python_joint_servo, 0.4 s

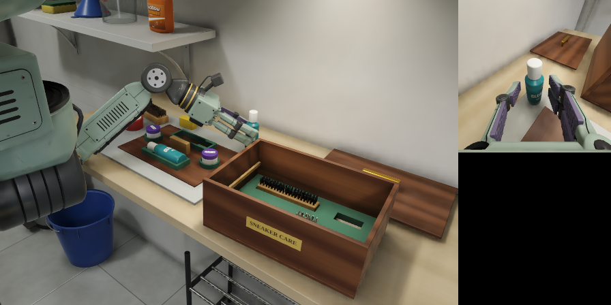R joints -78 54 66 119 91 70 23, 739 19 70, 53 -69 -50, -79 -61 0, 52. Torso joints 600. Base. Camera 72 -437 462, 69 53 -49, 62 -79 3
arm.servo_j([-1.357, 0.939, 1.145, 2.076, 1.580, 1.225, 0.410])
arm.gripper.move(0.052)
torso.move(0.600)
base.move(0.000, 0.000, 0.000)

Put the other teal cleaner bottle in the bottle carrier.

arm.servo_j([-1.355, 0.939, 1.145, 2.076, 1.582, 1.223, 0.408])
arm.gripper.move(0.012)
